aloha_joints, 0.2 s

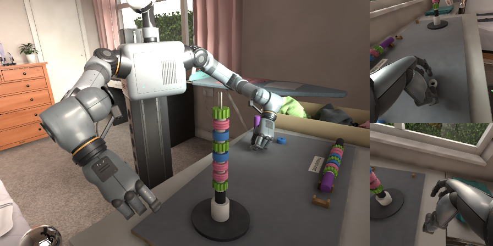R joints 54 39 -18 58 69 -74 7, 739 -278 171, -16 39 -91, 98 18 -9, 30, tips 17 14 108, 27 78 109, 6 44 74, -13 40 67. L joints -13 58 -2 117 82 -62 -5, 427 299 18, -27 -32 -91, -88 47 9, 16, tips 18 -24 108, 26 -69 109, 6 -44 75, -13 -40 67. Torso joints 610. Base. Camera 1146 -367 489, -85 40 -34, 44 89 -5
[-0.221, 1.007, -0.042, 2.043, 1.433, -1.087, -0.095, 0.17, 0.018, -0.024, 0.108, 0.026, -0.069, 0.109, 0.006, -0.044, 0.075, -0.013, -0.040, 0.067, 0.935, 0.688, -0.320, 1.021, 1.196, -1.283, 0.119, 0.31, 0.017, 0.014, 0.108, 0.027, 0.078, 0.109, 0.006, 0.044, 0.074, -0.013, 0.040, 0.067, 0.610, 0.000, 0.000, 0.000]

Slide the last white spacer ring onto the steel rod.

[-0.222, 1.000, -0.052, 2.038, 1.420, -1.077, -0.096, 0.10, 0.018, -0.029, 0.108, 0.026, -0.065, 0.109, 0.006, -0.044, 0.074, -0.014, -0.040, 0.066, 0.935, 0.688, -0.320, 1.019, 1.196, -1.283, 0.119, 0.31, 0.017, 0.014, 0.108, 0.026, 0.078, 0.109, 0.006, 0.044, 0.074, -0.013, 0.040, 0.067, 0.610, 0.000, 0.000, 0.000]
